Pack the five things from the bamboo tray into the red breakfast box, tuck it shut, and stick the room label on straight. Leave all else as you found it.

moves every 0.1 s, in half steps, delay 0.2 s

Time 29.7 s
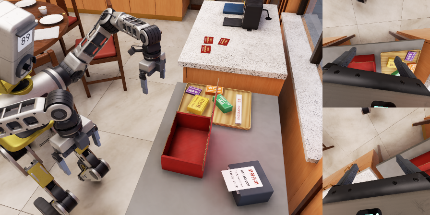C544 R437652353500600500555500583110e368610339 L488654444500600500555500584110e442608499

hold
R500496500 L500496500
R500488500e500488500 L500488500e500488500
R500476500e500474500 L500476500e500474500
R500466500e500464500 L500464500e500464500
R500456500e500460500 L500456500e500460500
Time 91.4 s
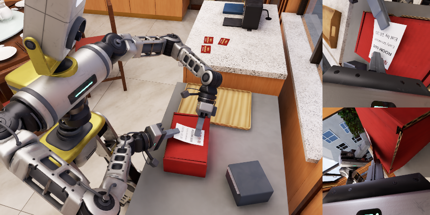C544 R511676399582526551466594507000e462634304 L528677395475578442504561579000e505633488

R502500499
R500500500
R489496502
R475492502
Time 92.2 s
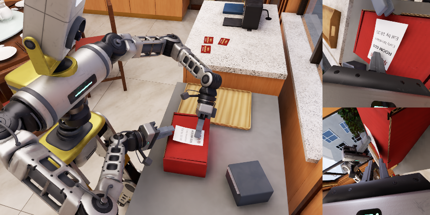C544 R504673399582526551466594506019e461635303 L529679394475577441504561579000e504634488

R500466403503500522524e444412410 L464476507
R508472401507500532500e432402416 L440490511
R513476400507500536500e425396427 L453518509
R512478403506500534500e424398447 L482536505
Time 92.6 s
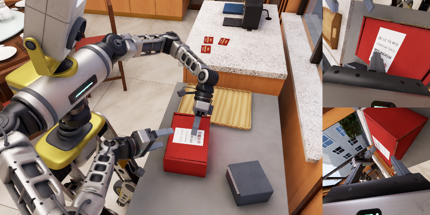C544 R501665381578535551455589508080e453622288 L523676395475578442504561579000e504632490

R512480420504500528500e440410468 L498526501
R508484444504500521500e459434486
R506492469503500512500
L500508500
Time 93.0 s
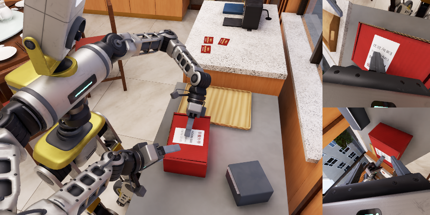C544 R503660362568550553436576512080e437601277 L519680396476577441504561579000e501631493

L498492501
L492476503
L464474507
L442490510
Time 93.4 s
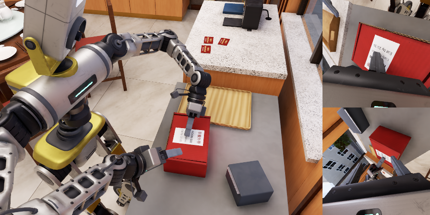C544 R504660360567552554433573513080e435597276 L519679396475577442504561579000e501631493

L455518508
L483536504
L496528501
L500512500
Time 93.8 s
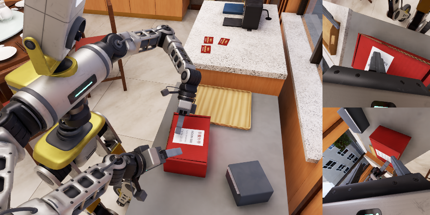C544 R504660360567552554433573513080e435597276 L510679398476578442504561579000e498627497

hold
L500506500
L501484502
L502458506501500502540
L513436523500500500540
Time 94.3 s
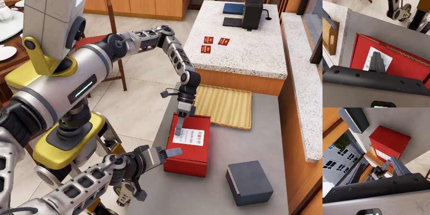C544 R503660360567552554433573513080e435597276 L510680398476577441504561579000e498628497

L523432545500500500540
L529438562500500500540
L532446570500500500540
L535450570
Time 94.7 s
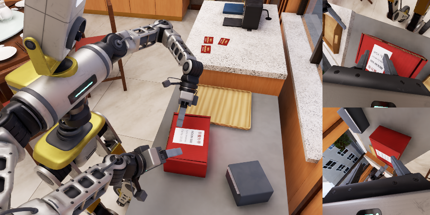C544 R504660360567552554433573513080e435597276 L513668403476577442504561579040e496621500

L534454569
L528464556
L518474538
L511488519
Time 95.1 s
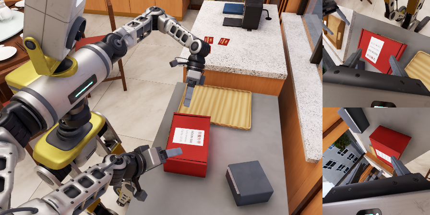C544 R504660360567552554433573513080e435597276 L520657418476577442504561579080e488609506

hold
L500500500
hold
hold
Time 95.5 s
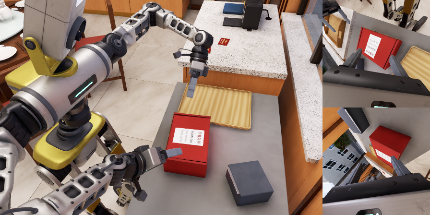C544 R504660360567552554433573513080e435597276 L522654424476577442504561579080e486606507

hold
hold
hold
hold
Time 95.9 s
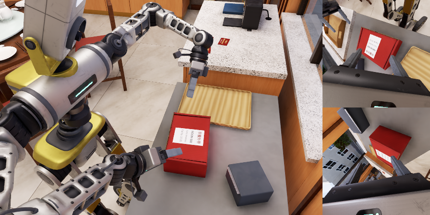C544 R504660360567552554433573513080e435597276 L522654424475577442504561579080e486606507

hold
hold
hold
hold
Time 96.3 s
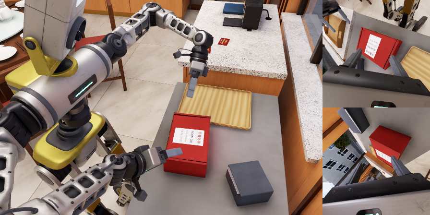C544 R504660360567552554433573513080e435597276 L522654424476577442504561579080e486606507

done
